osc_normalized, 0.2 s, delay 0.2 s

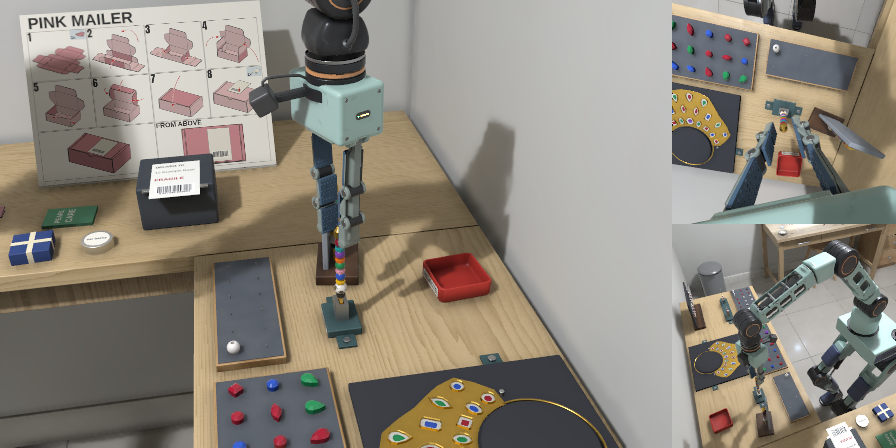R 595 59 153, 0 0 -100, -34 94 0, 30. Base. Camera 404 -637 594, 22 82 -52, 96 -27 -2

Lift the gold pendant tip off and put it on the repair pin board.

[0.000, 0.000, 0.000, -0.011, 0.007, -0.007, 1.00, 0.000, 0.000, 0.000]
